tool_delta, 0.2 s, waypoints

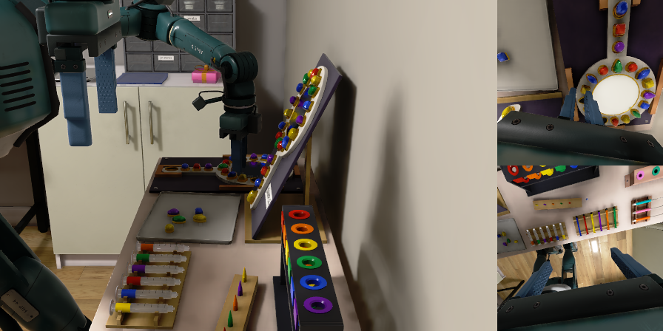R -162 168 590, 0 100 0, 1 0 -100, 110. L -17 433 1156, 0 100 1, 32 -1 95, 16. Base. Camera 1290, 0 35 94, 100 -1 0

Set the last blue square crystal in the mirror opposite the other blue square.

R500500500 L505466499501500485506
